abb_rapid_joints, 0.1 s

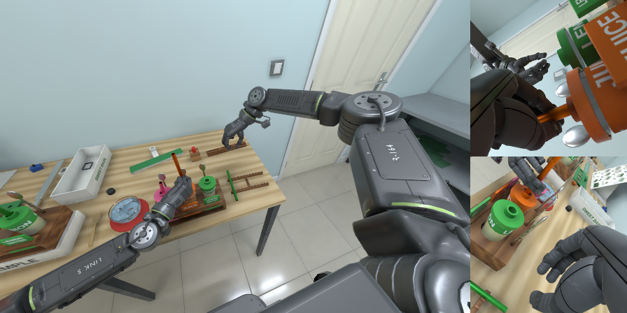R joints 103 42 -114 73 139 -61 -71, 585 -189 202, 4 1 -100, 8 100 1, 18, tips 13 24 104, 20 55 105, 5 54 105, -8 34 55, -18 33 50. L joints 44 44 -80 116 -57 -33 34, 525 24 161, 99 -9 -10, 6 96 -27, 0, tips 14 -39 102, 20 -44 105, 6 -39 103, -9 -36 47, -18 -35 42. Torso joints 773. Base. Head -20 43. Camera 132 -29 598, 68 -25 -68, -35 -94 0
T_ROB_R: MoveAbsJ [103.2,41.8,-113.5,72.6,138.9,-60.8,-71.4], vmax, fine, tool0;
T_ROB_R: g_MoveTo 17.6;
T_ROB_R: Set_thumb [12.9,24.3,103.8];
T_ROB_R: Set_index [19.5,54.7,104.9];
T_ROB_R: Set_middle [4.8,54.4,105.1];
T_ROB_R: Set_ring [-8.4,34.3,55.4];
T_ROB_R: Set_little [-18.1,32.6,50.1];
T_ROB_L: MoveAbsJ [44.1,43.7,-79.7,116.3,-56.9,-32.6,34.3], vmax, fine, tool0;
T_ROB_L: g_MoveTo 0.0;
T_ROB_L: Set_thumb [14.3,-39.2,102.5];
T_ROB_L: Set_index [19.7,-43.8,105.0];
T_ROB_L: Set_middle [5.8,-38.8,102.7];
T_ROB_L: Set_ring [-8.6,-36.3,46.9];
T_ROB_L: Set_little [-18.2,-35.1,42.5];
Set_torso [772.6];
Set_base [0.0,0.0,0.0];
Set_head [-20.2,43.0];

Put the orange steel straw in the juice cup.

T_ROB_R: g_MoveTo 18.0;
T_ROB_R: Set_thumb [12.8,24.4,103.8];
T_ROB_R: Set_index [20.3,55.5,105.7];
T_ROB_R: Set_middle [4.8,55.3,105.5];
T_ROB_R: Set_ring [-8.4,34.4,54.8];
T_ROB_R: Set_little [-17.9,32.6,50.2];
T_ROB_L: MoveAbsJ [43.4,43.4,-79.6,115.4,-57.7,-32.2,35.1], vmax, fine, tool0;
T_ROB_L: Set_thumb [15.7,-54.7,94.8];
T_ROB_L: Set_index [17.4,-33.2,100.7];
T_ROB_L: Set_middle [4.1,-34.7,100.7];
T_ROB_L: Set_ring [-9.0,-35.7,47.3];
T_ROB_L: Set_little [-17.7,-34.3,43.1];
Set_head [-20.0,43.0];
